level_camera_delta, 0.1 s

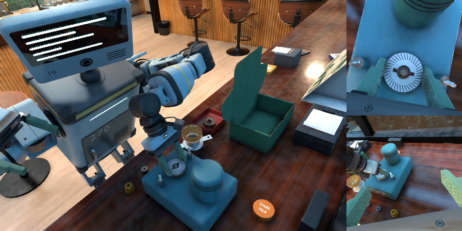R -347 328 365, 89 42 -15, -19 7 -98, 110. L -57 537 465, 31 91 -28, -66 -1 -75, 56. Base. Camera 650, -7 60 80, 99 12 0

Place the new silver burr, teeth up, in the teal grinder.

R500500500 L500505500500500500488 B500500500
